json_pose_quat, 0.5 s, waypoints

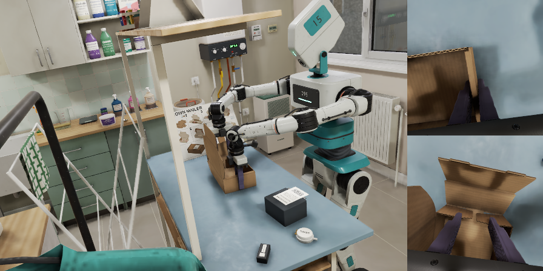R 546 -147 82, 0 1 -100, -100 3 0, 55. L 563 79 22, 1 -1 -100, 8 100 -1, 12. Base. Camera 1037 1250 773, -26 -90 -36, -93 33 -15
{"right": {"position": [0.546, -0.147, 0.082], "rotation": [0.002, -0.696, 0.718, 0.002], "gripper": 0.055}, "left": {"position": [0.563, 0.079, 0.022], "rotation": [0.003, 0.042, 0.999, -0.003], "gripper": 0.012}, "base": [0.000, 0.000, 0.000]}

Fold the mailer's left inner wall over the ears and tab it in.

{"right": {"position": [0.547, -0.149, 0.068], "rotation": [-0.007, -0.695, 0.719, 0.005], "gripper": 0.057}, "left": {"position": [0.565, 0.082, 0.029], "rotation": [-0.003, 0.042, 0.999, 0.000], "gripper": 0.005}}
